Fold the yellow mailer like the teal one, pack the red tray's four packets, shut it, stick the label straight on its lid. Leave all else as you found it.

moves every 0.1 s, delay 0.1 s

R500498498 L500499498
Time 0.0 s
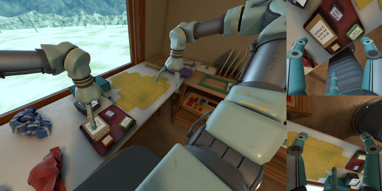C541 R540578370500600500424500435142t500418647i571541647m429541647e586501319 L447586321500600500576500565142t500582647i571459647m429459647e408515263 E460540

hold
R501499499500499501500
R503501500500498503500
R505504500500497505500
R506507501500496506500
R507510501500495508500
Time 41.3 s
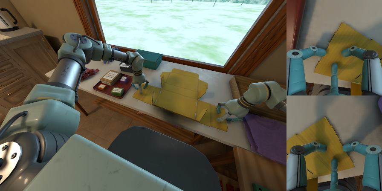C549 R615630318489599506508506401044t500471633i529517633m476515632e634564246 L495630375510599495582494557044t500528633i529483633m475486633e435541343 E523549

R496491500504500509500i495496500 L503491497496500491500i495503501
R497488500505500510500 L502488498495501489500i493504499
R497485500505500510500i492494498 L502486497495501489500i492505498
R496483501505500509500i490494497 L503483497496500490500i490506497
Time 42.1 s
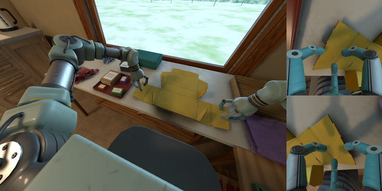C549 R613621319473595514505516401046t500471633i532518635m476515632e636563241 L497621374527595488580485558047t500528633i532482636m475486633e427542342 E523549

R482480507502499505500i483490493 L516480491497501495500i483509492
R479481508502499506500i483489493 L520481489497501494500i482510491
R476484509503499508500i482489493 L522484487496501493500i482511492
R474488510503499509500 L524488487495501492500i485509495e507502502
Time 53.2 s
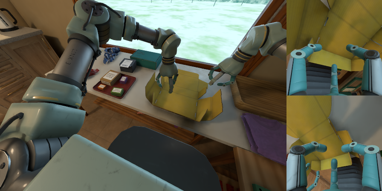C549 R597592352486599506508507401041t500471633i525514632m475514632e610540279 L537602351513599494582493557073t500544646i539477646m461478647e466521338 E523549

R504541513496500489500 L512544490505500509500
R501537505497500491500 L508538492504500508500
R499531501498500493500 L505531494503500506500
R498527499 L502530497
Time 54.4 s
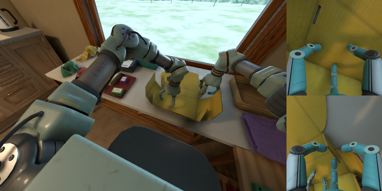C549 R599617357500600500508500400041t500471633i525514632m475514632e603552287 L542627348500600500582500557075t500544646i540476646m461477646e481534339 E523549

Lt500501500i499502502m500502501
Rt500506500i496498500m504498500 Li499503502
hold
Rt500506500m504498500
Rt500503500i496498500m504498500 Lm500502502
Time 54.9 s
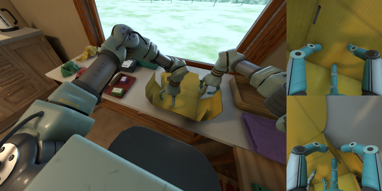C549 R599617357500600500508500400033t500476633i522512632m479512632e603552287 L542627348500600500582500557074t500545646i539476646m461477646e481534338 E523549

Rt500503500i496498500m504498500 Li499503502
Ri496498500m504498500 Lm500503502
Rt500503500i496498500m504497500
Rt500503500i496498500m504497500 Li499504501
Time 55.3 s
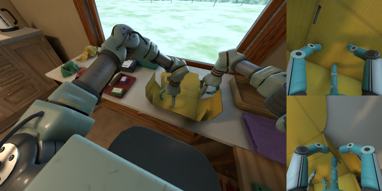C549 R599617357500600500508500400024t500479633i518510632m483510632e603552287 L542627348499600499582501557074t500545646i539477647m461477647e481534338 E523549

Rt500504500i496498500m504497500 Lm499503501
Rt500504500i496498500m504498500
Rt500504499i496498500m504498500 Li498504501
Rt500504499i496498500m504498500
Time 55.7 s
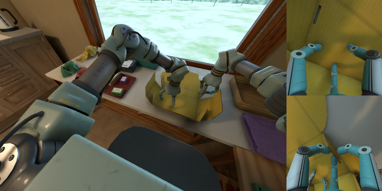C549 R599617357500600500508500400014t500484633i513508632m487507632e603552287 L542627348499600499582501557074t500545646i539477647m461477647e481534338 E523549

Rt500504500i496497500m504498500
Rt500504500i496497500m504498500
Rt500504500i500499500m504498500
Rt500505500i501500500m505498500
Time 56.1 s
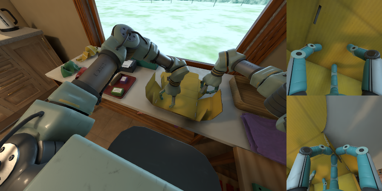C549 R599617357500600500508500400008t500488633i511506633m490505633e603552287 L542627348499600499582501557074t500545646i539477647m461477647e481534338 E523549

Rt500505500m505497499
Rt500505500m505497499
Rt500501500i498499499m502499499
Rt500505495i490494493m509495493
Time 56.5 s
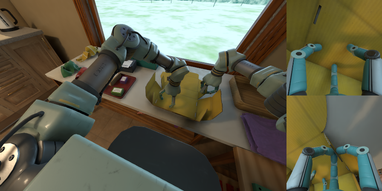C549 R599617357500600500508500400004t500492633i513507634m493504634e603552287 L542627348499600499582501557074t500545646i539477647m461477647e481534338 E523549

Rt500511490i483490486m516491485
Rt500515487i478488480m520489479
Ri479488481
Ri479488481
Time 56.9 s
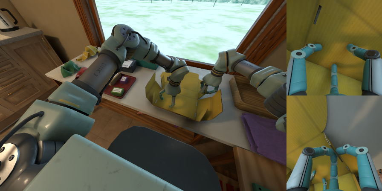C549 R599617357500600500508500400001t500493632i511507633m494502632e603552287 L542627348499600499582501557074t500545646i539477647m461477647e481534338 E523549

L499510499
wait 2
R495497500500500499500
R488496500501500499500
R479494497503500498500
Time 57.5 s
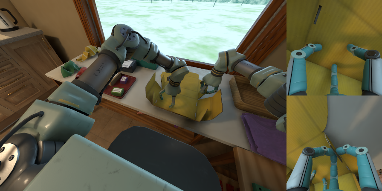C549 R598617357500600501508501400001t500493632i511506632m495502632e603551287 L542627348499600499582501557074t500545646i539477647m461478647e481534338 E523549

R476495491505500497500
R475497481507500496500m519490481
R477500474508500496500e528505477
R478505469509500496500i480490483
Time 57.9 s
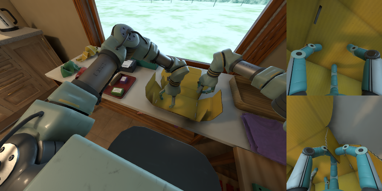C549 R591616354504600508509507401000t500493632i511505632m495502632e609550281 L542627348499600499582501557074t500545646i539477647m461477647e481534338 E523549

R480511468509500496500
R482517470509499497500
R484520473508499497500
R487522479506499498500i479491485 Lm499504500
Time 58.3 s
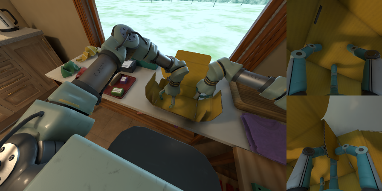C549 R586618346510598520509519402001t500493632i511505630m494501632e617554274 L542627348499600499582501557074t500545646i539478647m461477647e481534339 E523549

R490521484505499498500
R493518489503499499500
R494516492502499499500
R496514496501499500500i481489485 Lm500505501
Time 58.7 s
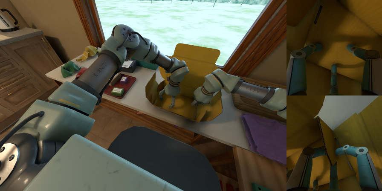C549 R584624341513596526510525404001t500493632i510506631m494501632e620558272 L542627348499600500582501557074t500545646i539478646m461477646e482534339 E523549

R497514498
R498513499
R499511500i482487485 Lt500499500
R500508501 Li499503501
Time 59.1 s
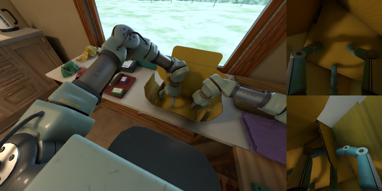C549 R583628340513595527510526404001t500493632i508508631m494501632e620560271 L542627348499600500582501557074t500545646i539478646m461477646e482534339 E523549

hold
hold
R500503501t500508495i491493494m511495492
R500500501t500500501i499500500m501500500
Rt500498500i501501500m499501500 Lt500499501
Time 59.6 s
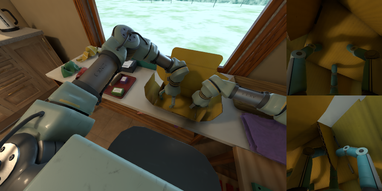C549 R583628340513595527510526404001t500492632i508508631m494501633e620560272 L542627348499600500582501557074t500545646i539478646m461477646e482535339 E523549

Rt500497500i503501500m498501500
R500500500t500496499i504501500m497501499 Lt500500501i499502502
R501499500t500492500i508503500m491505499 Lm501505501
R506495506497500501500t500484502i515507502m485510500
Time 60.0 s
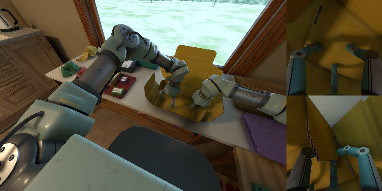C549 R583628340512596527510525404007t500489632i511509631m491502633e620560271 L542627348500600500582500557074t500544647i539477647m461477647e481534339 E523549

R513491512494501503500t500484501i518508503m485511500 Lt500501500i500503501
R517486517492501504500i518507503 L499511500500500499500
R519482518491501504500t500495499i514505502
R519480518491500504500i506502500 Lm501506501
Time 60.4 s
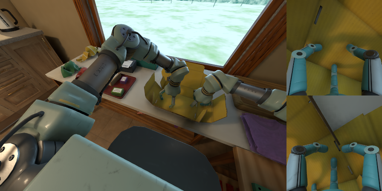C549 R587625344510598520509519402043t500472633i529517633m476513632e618557274 L542627348499600500582501557074t500544647i539477647m461477647e481534339 E523549

R519479518491500504500i497498499
R519480518491501504500i492496499 Lt500501500
R518481517492501504500
R512486512494501503500
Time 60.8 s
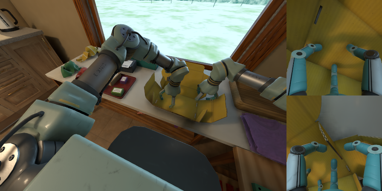C549 R594618350505599509508509401044t500471633i528516633m475514632e613552279 L542627348499600500582501557074t500545647i539478647m461477647e481534339 E523549

Lt500501500
Li500502501
hold
Lt500502500
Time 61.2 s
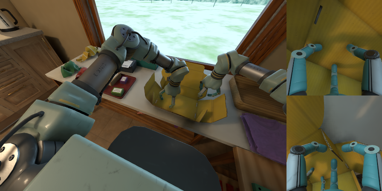C549 R596616352503600505507505400041t500471633i525514633m475514632e611551281 L542627348499600499582501557074t500546647i539478647m461477647e481534339 E523549

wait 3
R501500501 Li501502501
Lt500501499
Lt500500499
Li501501501
R499500500 Lt500499501
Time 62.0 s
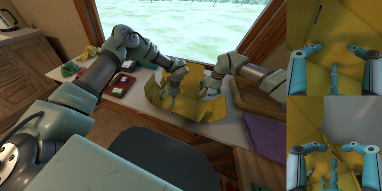C549 R596616352503600505507505400041t500471633i525514633m475514632e610551281 L542627348499600499582501557074t500545647i539478646m461477647e481534339 E523549

Lt500499501
hold
R501500499 Lm501506500
R502500498
R503500498
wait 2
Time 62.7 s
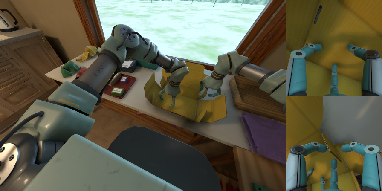C549 R597616352503600505507505400041t500471633i525514633m475514632e611551280 L542627348499600500582501557074t500545647i539477646m461479646e481534339 E523549

hold
Rt500505500i496498500m504498500 Li500502501m502503501
Rt500506500i495498500 Lm502502501
Ri495498500m504498500 Lm502501501
Rt500503500i495498500m504498500 Li500503501m501500501
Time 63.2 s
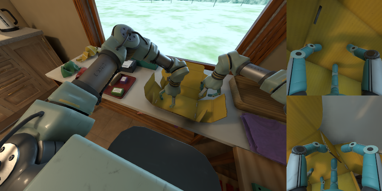C549 R597616352503600505507505400034t500476633i522513633m478512632e611551280 L542627348499600500582500557073t500544647i539477646m461480646e481534339 E523549

Rt500503500i496497500m504498500
Ri496497500m504498500 Lt500501500m501499502
Rt500503500i496497500m504498500
Rt500503500i495497500m504498500 Lm501498502
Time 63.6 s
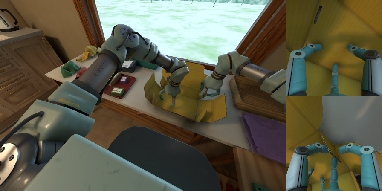C549 R597616352503600505507505400024t500479633i517510633m483510632e611551280 L542627348500600500582500557073t500545647i539477646m461480646e481534339 E523549

Rt500504500i495497500m504498500
Rt500504500i495497500m504498500 Lt500501500m501497501
Rt500504500i495497500m504498500 Li499504501
Rt500504500i495497500m504498500 Lm501496501
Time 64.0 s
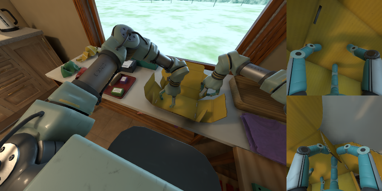C549 R597616352503600505507505400014t500483633i512507633m486508632e611551280 L542627348500600499582501558073t500545646i540477646m461480646e481534339 E523549

Rt500504500i495497500m504497500
Rt500505499i499500499m504497500 Lm500495502
Rt500505499m504497500
Rt500506499m505498500 Li499505502m500494502
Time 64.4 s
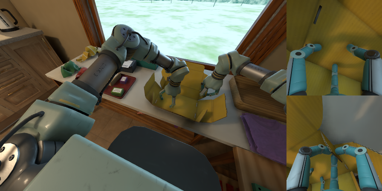C549 R597616352503600505507505400008t500487633i510506634m491505633e611551280 L542627348499600500582501558074t500545646i540477646m461480646e481534338 E523549

Rt500506499m505498500
Rt500506500m501500500
Rt500506499 Li498506501m500493501
Rt500505495i491494493m508496493
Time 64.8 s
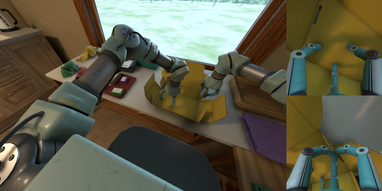C549 R597616352503600505507505400004t500492634i512508634m493504633e611551280 L542627348499600500582501558074t500545646i540476647m462479647e482534338 E523549

Rt500510490i483489486m515491486
Rt500514486i478486479m520488480 Lm500492501
R500499500t500514488
hold
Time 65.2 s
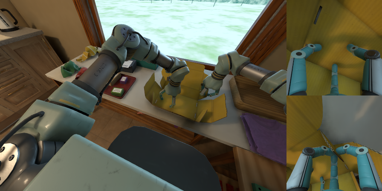C549 R597616351502600505507505400001t500493632i511506633m495503631e611551280 L542627348499600500581501558074t500545646i539476647m461479646e482534338 E523549

Li498507501m500492501
Lm500491501
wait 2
R494498501501500499500
R488497501 Li499507500
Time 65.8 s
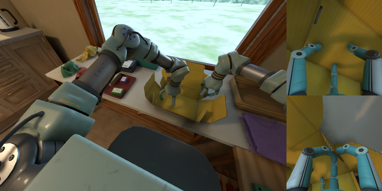C549 R597616351502600505507505400001t500493631i511506633m495503631e611551280 L542627348499600500581501558075t500545646i539477647m461476646e482534338 E523549

R480498499503500499500
R477500494504500498500i479489481m519490482 Lm500497502
R478503488506500497500i480489482
R481506482506500496500 Lt500499500m500499502
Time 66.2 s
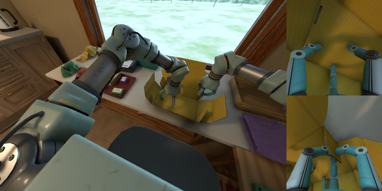C549 R591616351504599509507509401000t500493632i510505632m495502632e612551279 L542627348499600499582501558076t500546646i539477646m461473646e481534338 E523549

R484510479507499496500
R485513478507499497500 Li498507501m500500502
R487516479507499498500 Lm500501502
R489517482506499498500 Lm500502502
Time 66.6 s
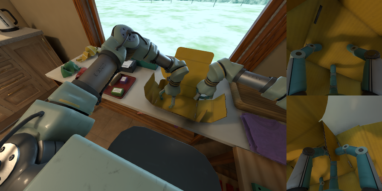C549 R586619345509598518507518402000t500493632i511505632m494501632e618553274 L542627348500600499582501558075t500545646i540478646m462473647e481534339 E523549

R491517486505499498500i480489483 Lm499502501
R493515490504499498500 Lm499503501
R494514492503499499500 Lm499504501
R495513494502499499500
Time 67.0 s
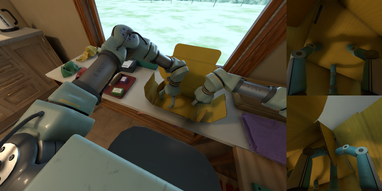C549 R584623340512596525508524403000t500493632i510506631m494501632e620557271 L542627348499600499582501558075t500545646i539478647m461474647e481534339 E523549

R496513496 Li498505501m499505501
R498513498 Lt500501500
R498512499500500500500 Li498503501m499506501
R499512499 Li498502501
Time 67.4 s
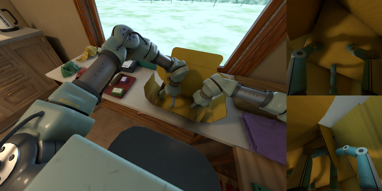C549 R583627340513595527509526404000t500493632i508508631m494501632e620559271 L542627348499600499582501557074t500545646i539481647m461475647e482535339 E523549

Li499501501m500506501
Ri483486484 Li499500501m500507501
Li499499501
R500506500 Li499498501m500508501
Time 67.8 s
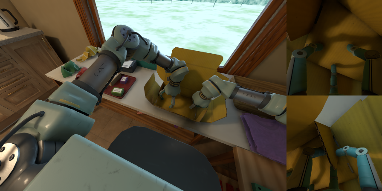C549 R583628339513595527508526404000t500493632i508508631m494501632e620560271 L542627348499600499582501557074t500545646i538481646m461475647e482535339 E523549

hold
Li500498501m500506500
Li500497501
hold
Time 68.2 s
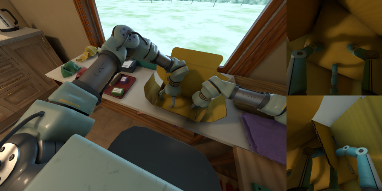C549 R583629339513595527508526404000t500493632i508508631m494501632e620560271 L542627348500600499582501557072t500545646i538480646m461480646e481535339 E523549

L498510499t500499500i501497501m500502501
hold
Lm500500502
Li502498502m500500502
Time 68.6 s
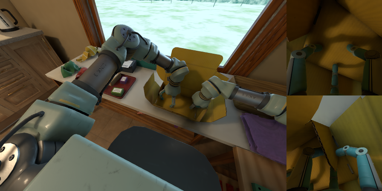C549 R583629339513595527508526404000t500493632i508508631m494501632e620560271 L542627348500600500582500557072t500545646i538478646m461481646e481534339 E523549

Lm499499502
Lm499498502
Lm498497502
Lm498497502
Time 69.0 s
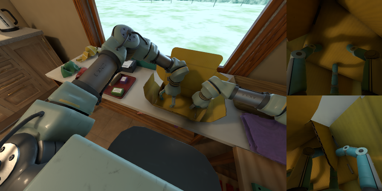C549 R583629339513595527508526404000t500493632i508508631m494501632e620560271 L542627348500600500582500557072t500545646i538477646m462481646e481534339 E523549

Li502499502m498497502
Lm497497501
Lm497497501
Lm497497501
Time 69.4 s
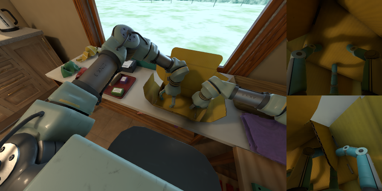C549 R583629339513595527508526404000t500493632i508508631m494501632e620560271 L542627348499600500582500557072t500545646i538477647m462478646e481534339 E523549

Li503499501
hold
Lm497497501
Li503499502m496498502
Ri482486483 Li503499502
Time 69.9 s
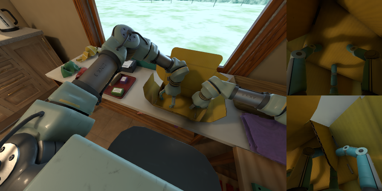C549 R583629339513595527508526404000t500493632i509508631m494501632e620560271 L542627348500600500582501557073t500545646i538477646m462477646e481534339 E523549

hold
Li504499502
hold
hold
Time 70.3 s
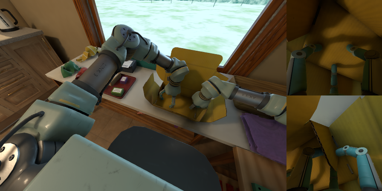C549 R583629339513595527508526404000t500493632i509507632m494501632e620560271 L542627348500600500582501557074t500545646i539478647m461476647e481534339 E523549

hold
Lm496499501
hold
Li504498501
Lm497499501
hold
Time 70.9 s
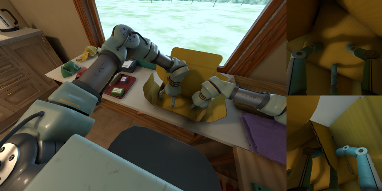C549 R583629339513595527508526404000t500493632i509507632m494501632e620560271 L542627348499600500582501557074t500545646i539478647m460477646e482534339 E523549

hold
hold
hold
Lm498500502
